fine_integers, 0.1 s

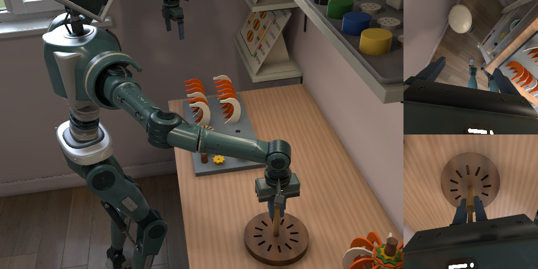R 270 -748 972, 0 0 -100, -92 39 0, 17. L 507 260 1105, 0 0 -100, 0 -100 0, 110. Base. Camera -308 -1430 1902, 38 71 -59, 85 -52 -7
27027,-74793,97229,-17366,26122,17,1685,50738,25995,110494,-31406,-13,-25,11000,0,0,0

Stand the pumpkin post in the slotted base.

26944,-74845,97029,-17371,26149,31,0,50723,26002,110491,-31406,-13,-27,11000,-4,9,0
